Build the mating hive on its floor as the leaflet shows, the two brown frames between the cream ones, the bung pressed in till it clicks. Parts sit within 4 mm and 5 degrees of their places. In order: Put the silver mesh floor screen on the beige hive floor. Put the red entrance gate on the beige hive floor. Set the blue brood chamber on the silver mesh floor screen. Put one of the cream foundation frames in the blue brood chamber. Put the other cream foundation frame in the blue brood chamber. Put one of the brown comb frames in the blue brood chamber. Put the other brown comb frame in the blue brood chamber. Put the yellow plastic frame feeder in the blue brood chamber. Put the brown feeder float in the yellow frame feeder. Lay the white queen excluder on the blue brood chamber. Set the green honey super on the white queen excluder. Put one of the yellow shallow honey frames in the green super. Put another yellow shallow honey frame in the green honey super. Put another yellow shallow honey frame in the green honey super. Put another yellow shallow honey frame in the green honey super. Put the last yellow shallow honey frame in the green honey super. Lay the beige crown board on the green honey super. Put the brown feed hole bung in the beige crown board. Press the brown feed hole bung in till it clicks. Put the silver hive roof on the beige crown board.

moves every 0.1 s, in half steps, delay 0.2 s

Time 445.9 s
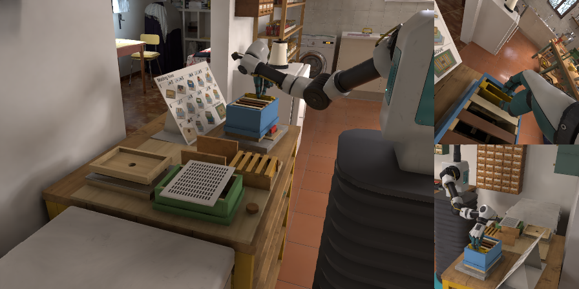C525 R550600599500600502545498589017t514531624i523564625m506563625r489543556l478542551e590574517

hold
hold
Rt502516495
hold
R503494497
hold
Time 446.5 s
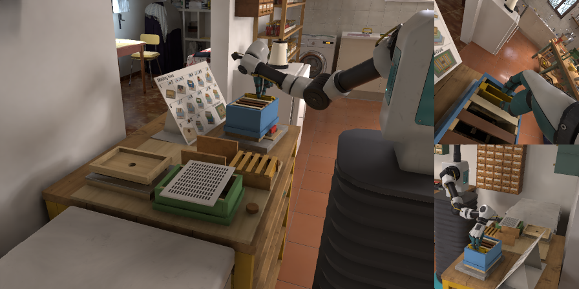C525 R550600599500600502545498589017t513531624i523563625m506563625r489543556l478542551e590574517

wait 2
R499498496500506500500
R495498495500510500500
R493500494
R497502495
R502502498
